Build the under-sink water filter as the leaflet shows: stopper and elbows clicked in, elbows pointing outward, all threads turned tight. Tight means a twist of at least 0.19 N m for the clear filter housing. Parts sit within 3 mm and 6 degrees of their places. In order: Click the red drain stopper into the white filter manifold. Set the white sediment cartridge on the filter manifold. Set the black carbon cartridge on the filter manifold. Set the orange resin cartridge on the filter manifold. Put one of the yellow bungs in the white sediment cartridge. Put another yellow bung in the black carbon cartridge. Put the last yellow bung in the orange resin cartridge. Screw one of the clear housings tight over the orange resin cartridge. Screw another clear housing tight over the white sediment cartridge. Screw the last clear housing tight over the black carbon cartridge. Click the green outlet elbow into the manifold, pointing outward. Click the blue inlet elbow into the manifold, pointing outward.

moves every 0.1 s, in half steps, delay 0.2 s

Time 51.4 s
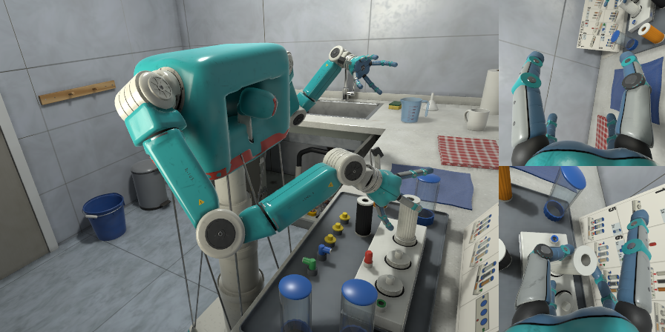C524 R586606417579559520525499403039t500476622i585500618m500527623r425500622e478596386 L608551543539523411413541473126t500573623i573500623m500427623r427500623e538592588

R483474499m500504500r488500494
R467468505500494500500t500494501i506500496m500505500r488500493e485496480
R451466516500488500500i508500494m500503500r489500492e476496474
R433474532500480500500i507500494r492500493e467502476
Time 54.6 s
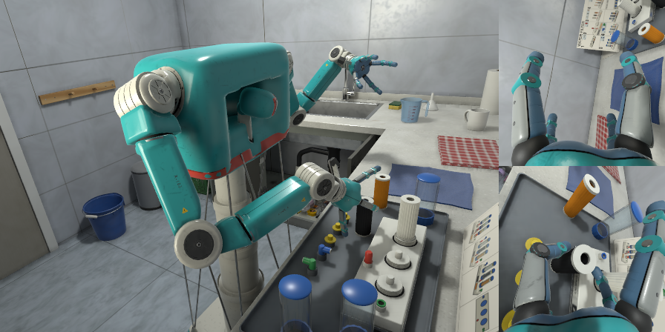C524 R567617438569558543553500415047t500471623i596500609m500530623r404500608e466601387 L608551543539523411413541473126t500573623i573500623m500427623r427500623e538592588

R500498500t500506500m500494500
Rt500506498m500492497
Rt500516492i497500503m500476489r503500503
R500494500t500525485i495500504m500464477r505500504
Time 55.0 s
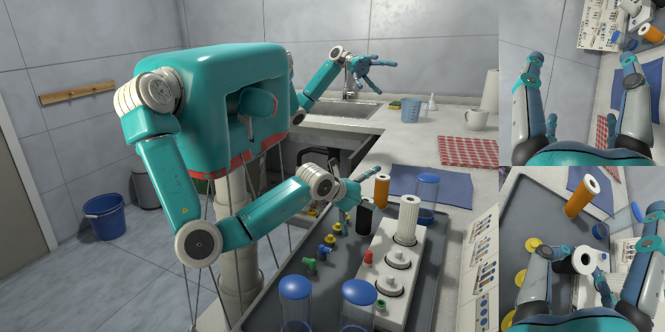C524 R567617438569558543553500415038t500475624i596500609m500527624r404500608e466601387 L608551543539522411413541473126t500573623i573500623m500427623r427500623e538592588

R500480500t500527483i495500504m500462475r505500504
R500460500t500527484i495500504m500462474r505500504
R500440489i495500504r505500504e516484479
R501426474t500526485i494500504r505500504e521474468
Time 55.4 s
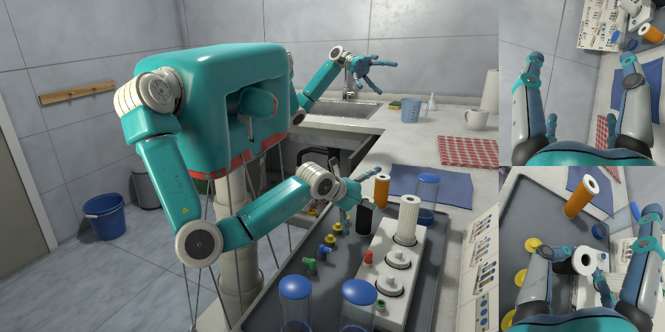C524 R567616438569558543553500415034t500478623i592500612m500525623r408500612e466601387 L608551543539523411413541473126t500573623i573500623m500427623r427500623e538592588

R507426446i494500504r506500504e516466455
R510434423i494500504r506500504
R512448405i494500503r506500504
R513466396i494500503r506500503
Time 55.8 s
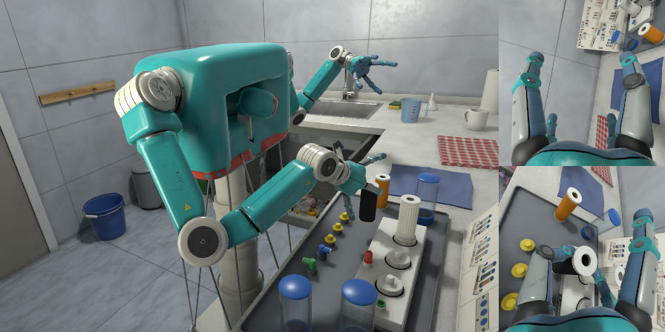C524 R568604433569558543553500415034t500478622i587500616m500525623r412500615e470596380 L608551543539522411413541473126t500573623i573500623m500427623r427500623e538592588

R514480395
R515492404i495500503
R511508426i496500502r503500501
R507520455r504500502
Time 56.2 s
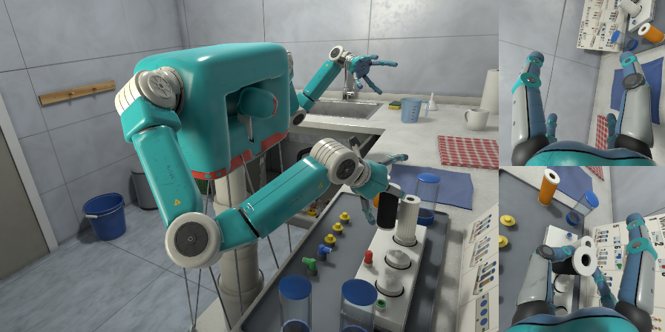C524 R571594409569558543553500415034t500478622i579500620m500525623r421500620e469587368 L608551543539522411413541473126t500573623i573500623m500427623r427500623e538592588

R503522479
R500514496
R497506501
hold
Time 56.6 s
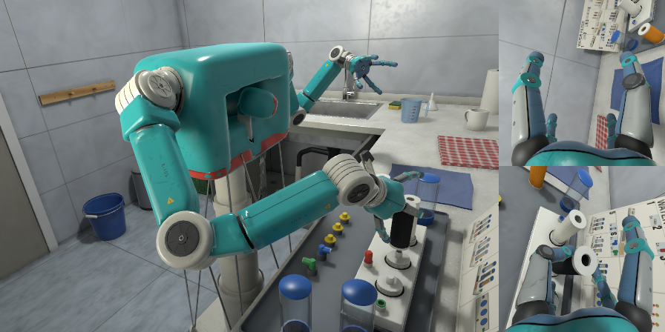C524 R573598397569558543553500415034t500478622i575500622m500525623r424500622e468585366 L608551543539523411413541473126t500573623i573500623m500427623r427500623e538592588

hold
R499498502
hold
hold
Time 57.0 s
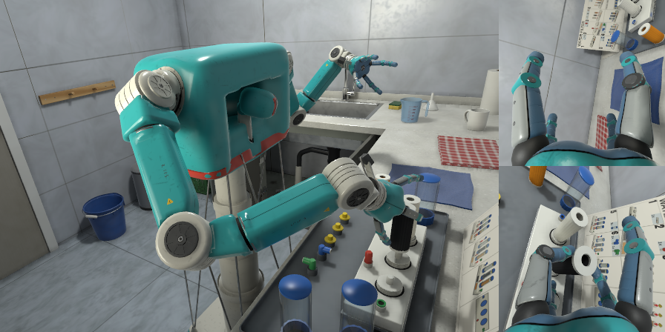C524 R573599397569558543553500415034t500478622i575500622m500525623r425500622e467586366 L608551543539523411413541473126t500573623i573500623m500427623r427500623e538592588

hold
R497506501499500497500
R496516500
R497518501501500498500
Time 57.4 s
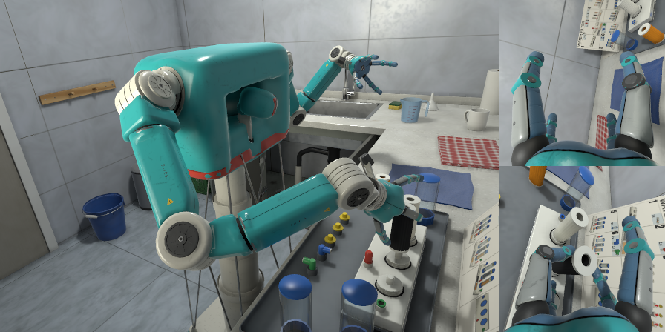C524 R573599398569558543553500415034t500478622i575500622m500525623r425500622e467586366 L608551543539523411413541473126t500573623i573500623m500427623r427500623e538592588

R499516502501500498500
R497516501
R498514499
R500510500
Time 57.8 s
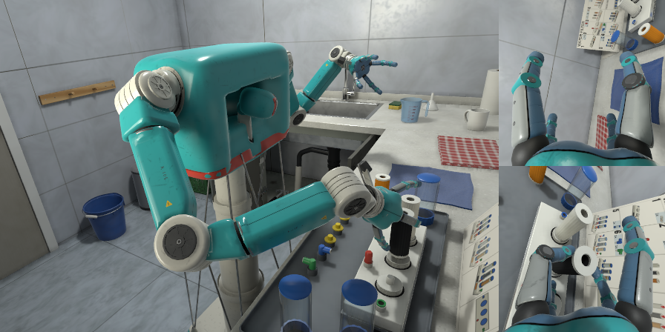C524 R573603398570557543553499415034t500478622i575500622m500525623r425500622e466588367 L608551543539523411413541473126t500573623i573500623m500427623r427500623e538592588

R499506502
R499502502
R497502501500500500500
hold
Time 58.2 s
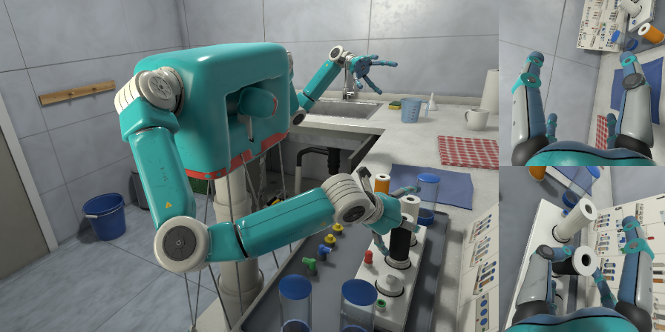C524 R573606398570556543553499415034t500478622i575500622m500525623r425500622e465589368 L608551543539523411413541473126t500573623i573500623m500427623r427500623e538592588

R498502499
Rt500520490m500469483
R497500501t500507497m500488496
R499498502500500500500t500499500m500501500
Rt500498500m500502500
R498498499t500497500m500503500
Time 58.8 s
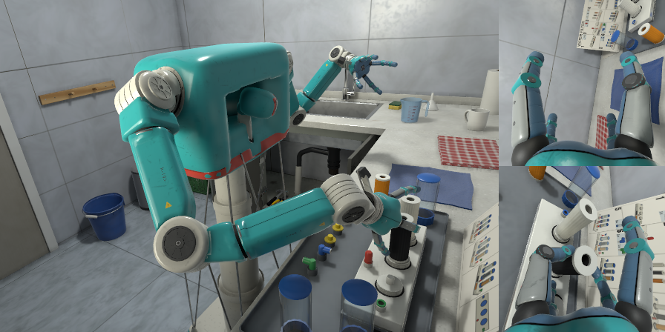C524 R573606398571556543553499415036t500477623i575500622m500526623r425500622e465589368 L608551543539522411413541473126t500573623i573500623m500427623r427500623e538592588

R498496499t500496500m500503500
R498494499t500493500i510500495m500506500r490500495
R493482497t500493500i512500494m500504500r488500494
R487470499i514500491m500502500r488500493
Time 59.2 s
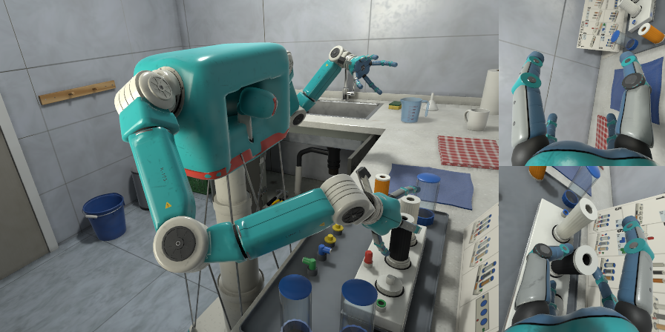C524 R573606398571556543553499415043t500473623i576500622m500530623r425500622e465589368 L608551543539522411413541473126t500573623i573500623m500427623r427500623e538592588

R489466519t500496500i512500491m500502499r490500493
R494468548i508500494r493500495
R502474580501502498500i507500495m500501500r492500493
R509480598
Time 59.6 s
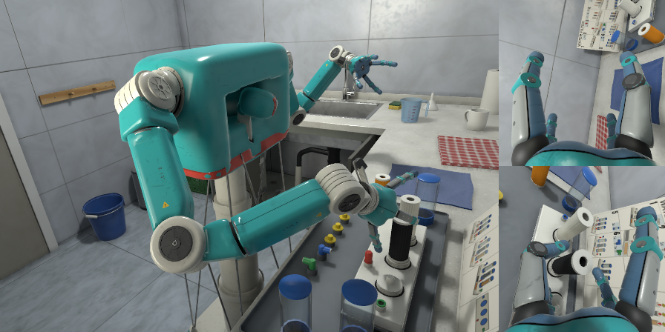C524 R571600400571556543552499415054t500467623i591500613m500533623r411500614e464588367 L608551543539523411413541473126t500573623i573500623m500427623r427500623e538592588

R513484604r497500497
R514486605503502499500i501500499r498500498
R514488607r498500498
R514490607501502498500
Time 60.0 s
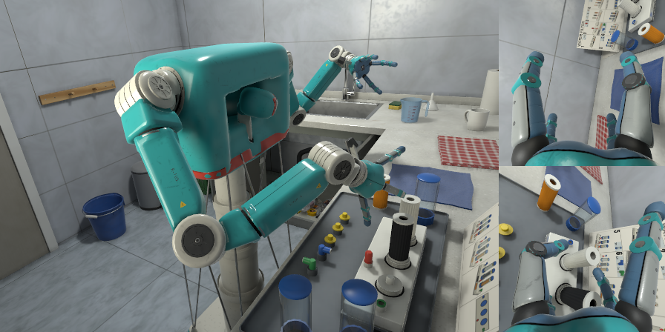C524 R573596421572555542551499414055t500466623i595500610m500534623r407500612e471592375 L608551543539523411413541473126t500573623i573500623m500427623r427500623e538592588

R514490605501502498500r498500498
R515492603r498500498e540508566
R515496599500502500500r498500498e537504565
R515502590501502498500e531504564
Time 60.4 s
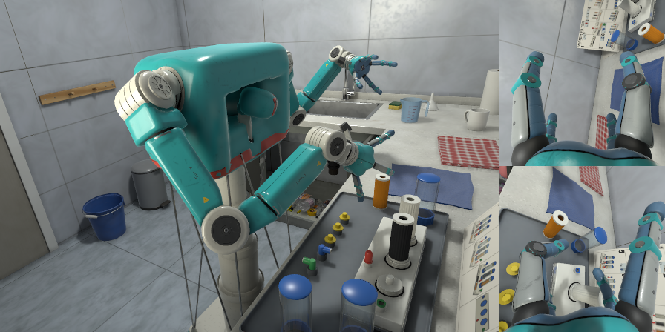C524 R576595445573554542550499413055t500466623i595500610m500534623r409500613e480596389 L608551543539523411413541473126t500573623i573500623m500427623r427500623e538592588

R517510571503502499500e520504553
R516516547r496500497
R512516523
R505512509
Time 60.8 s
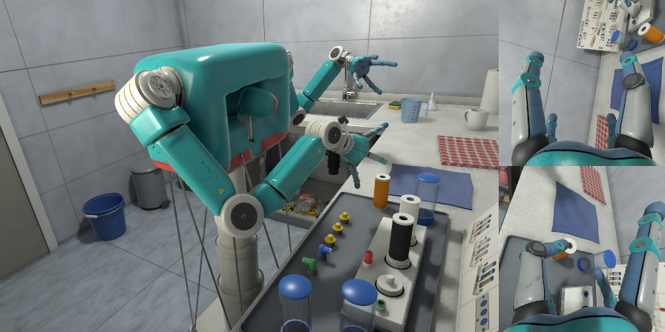C524 R580596463574553541549500413055t500466623i595500610m500534623r410500614e486597403 L608551543539522411413541473126t500573623i573500623m500427623r427500623e538592588

R501504503r497500497
R500500500r497500497
Rr497500497
hold
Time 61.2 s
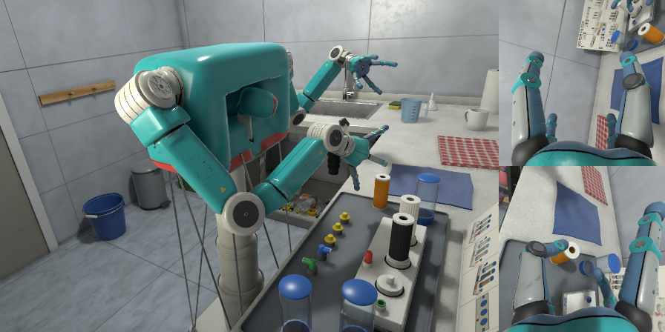C524 R581599465574553541549500413055t500466623i595500610m500534623r407500611e487597405 L608551543539523411413541473126t500573623i573500623m500427623r427500623e538592588

Rr497500497
Rr497500497
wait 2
R505510504
R510524507
R517540510
R523552512
